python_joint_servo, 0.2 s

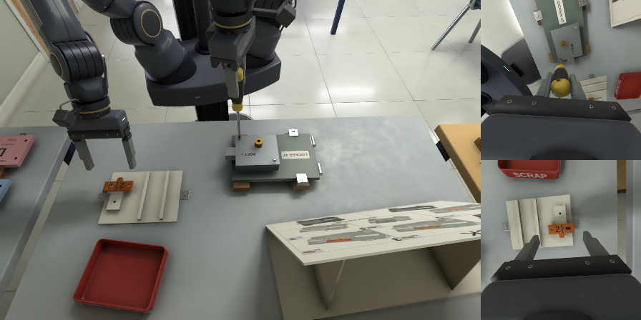R joints 43 15 37 120 119 -33 49, 449 -323 82, 40 -10 -91, -26 -97 0, 88. L joints -23 36 24 76 -30 87 -74, 447 -16 230, 2 3 -100, 82 -57 0, 33. Torso joints 422. Base. Camera 870 -126 582, -56 15 -82, 28 96 -2
right.servo_j([0.758, 0.264, 0.642, 2.086, 2.077, -0.578, 0.861])
right.gripper.move(0.088)
left.servo_j([-0.405, 0.636, 0.421, 1.324, -0.520, 1.511, -1.286])
left.gripper.move(0.033)
torso.move(0.422)
base.move(0.000, 0.000, 0.000)

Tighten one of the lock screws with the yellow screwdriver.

right.servo_j([0.758, 0.264, 0.642, 2.085, 2.078, -0.579, 0.860])
left.servo_j([-0.332, 0.641, 0.531, 1.351, -0.576, 1.508, -1.786])
left.gripper.move(0.024)
